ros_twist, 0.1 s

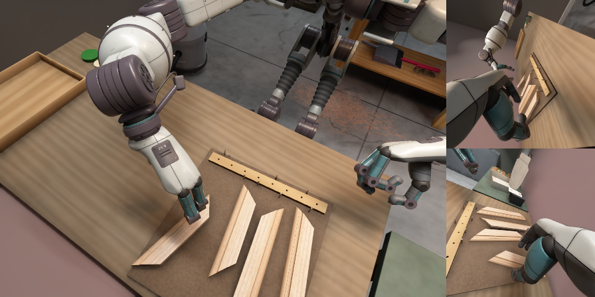R 929 -19 119, 0 3 -100, 40 92 3, 57, tips 21 22 153, 30 97 155, 6 101 154. L 727 332 137, 68 2 -73, -18 97 -15, 19, tips 24 -28 134, 26 -79 135, 9 -54 93. Base. Camera 1097 162 640, -49 -28 -83, -53 85 3

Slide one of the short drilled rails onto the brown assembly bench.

right_twist: {linear: {x: 0.079, y: 0.063, z: -0.080}, angular: {x: -0.03, y: 0.03, z: 0.57}}
right_gripper: {position: 0.066}
right_thumb: {thumb_x: 0.000, thumb_y: 0.000, thumb_z: 0.000}
right_index: {index_x: 0.000, index_y: 0.009, index_z: -0.002}
right_middle: {middle_x: 0.000, middle_y: 0.000, middle_z: 0.000}
left_twist: {linear: {x: 0.014, y: -0.031, z: -0.008}, angular: {x: 0.09, y: -0.19, z: -0.26}}
left_gripper: {position: 0.011}
left_thumb: {thumb_x: 0.000, thumb_y: 0.000, thumb_z: 0.000}
left_index: {index_x: 0.001, index_y: 0.020, index_z: 0.002}
left_middle: {middle_x: 0.000, middle_y: 0.000, middle_z: 0.000}
cmd_vel: {linear: {x: 0.000, y: 0.000}, angular: {z: 0.00}}
